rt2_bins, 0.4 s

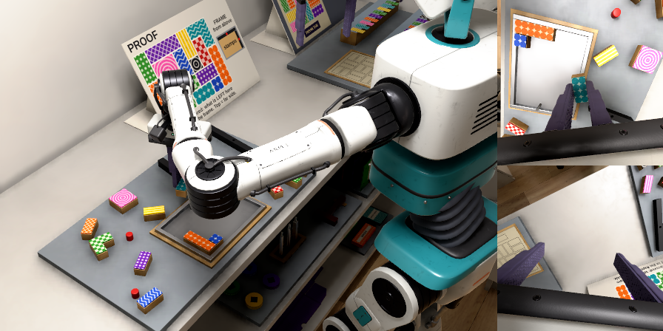R 498 -82 263, 1 1 -100, 26 97 1, 128. L 386 442 104, 1 1 -100, 79 61 1, 23. Base. Camera -518 945 992, 61 -47 -63, -61 -79 0

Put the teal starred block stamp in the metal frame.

0 128 128 128 128 128 128 0 57 116 125 128 127 84 230 128 128 128
